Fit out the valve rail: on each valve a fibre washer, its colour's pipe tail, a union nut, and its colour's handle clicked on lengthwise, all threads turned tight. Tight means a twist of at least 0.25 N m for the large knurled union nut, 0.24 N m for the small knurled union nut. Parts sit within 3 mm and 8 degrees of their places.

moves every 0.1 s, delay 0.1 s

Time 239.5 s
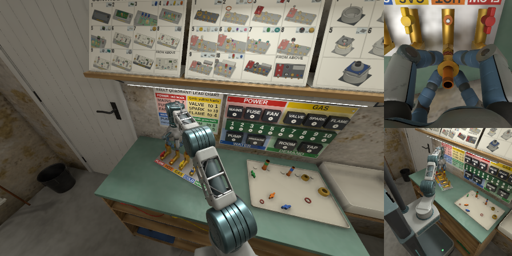C537 R477655407500600500475500597028t500477657i524500656m500524657r477500657e507583342

R500514500t500513494i480499490m500480490r521499489
R500510500t500511495i482499491m500482491r519499491
R500505499t500509496i485499493m500486493r515499493
Ri485499494r515499493
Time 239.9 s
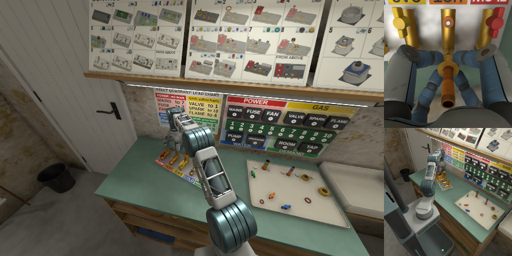C537 R477661407500600500475500597028t500477657i524500656m500524656r477500657e507584342

R500500500i485499494r515499493
Ri485499493r515499493
R500500500500502500500t500511495i482499491m500483492r518499491
R500500500500512500500t500512495i480499490m500480491r521499490
R500500500500522500500t500513494i479499489m500480490r521499489
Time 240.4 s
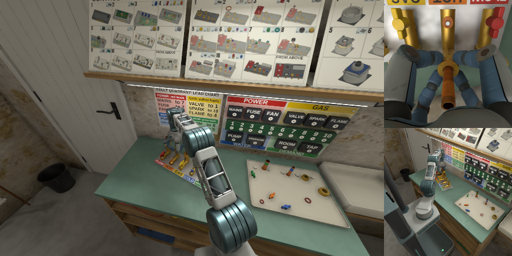C537 R477661407500600500478500598028t500477657i524500657m500524656r477500657e507584342

R500500500500527500500i479499489r521499489
R500500500500527500500t500510495i483499492m500483492r518499491
R500500500500521500500t500504499i494500498m500494498r506500498
R500500500500512500500t500499500i501500500m500501500r499500500
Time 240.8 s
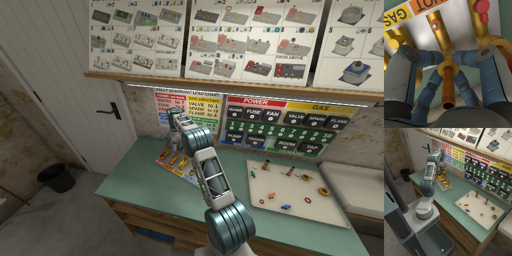C537 R477661407500600500515500599028t500477657i524500657m500524657r477500657e506584342

R500500501500502500500t500497500i503500500m500503500r497500500
R500501501500491500500t500495500i505500500m500504500r496500500
R501501501500472500500
R501500500500454500500t500498500i502500500m500502500
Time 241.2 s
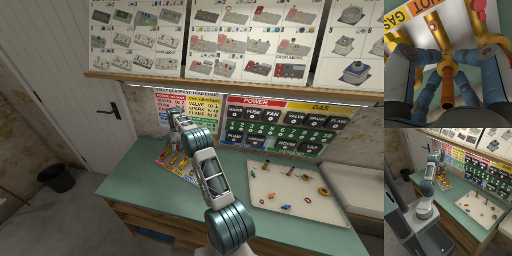C537 R477661407500600500511500599036t500473657i527500657m500527657r473500657e506584342

R500499500500445500500t500499500i501500500m500502500r497500500
R500499500500446500500t500504501i496500501m500496501r505500500
R500500500500462500500m500496501r505500500e500500500
R500500500500481500500t500504500i496500500
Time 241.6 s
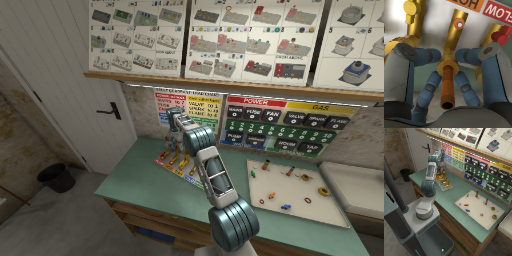C537 R477661407500600500447500585038t500472657i528500657m500528657r472500658e508584343

R499500499500497500500t500502499i497500499m500497499r503500499
R500500500500509500500t500508496i489500495m500489495r511500495
R500500500500529500500t500512494i481500491m500482491r519500491
R500500500500546500500t500511495i483500492m500484492r516500492
